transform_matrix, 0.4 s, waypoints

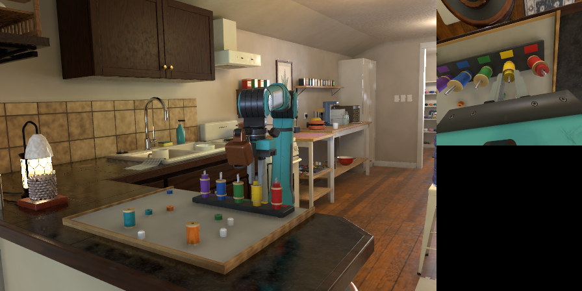R 386 316 106, 0 0 -100, -39 92 0, 21. Camera 1010 1173 337, -50 -86 -12, -86 51 -4
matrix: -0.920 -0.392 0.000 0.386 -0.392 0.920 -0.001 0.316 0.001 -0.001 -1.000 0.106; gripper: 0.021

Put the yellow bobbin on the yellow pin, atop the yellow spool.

matrix: -0.920 -0.392 0.000 0.386 -0.392 0.920 -0.002 0.316 0.001 -0.002 -1.000 0.107; gripper: 0.036
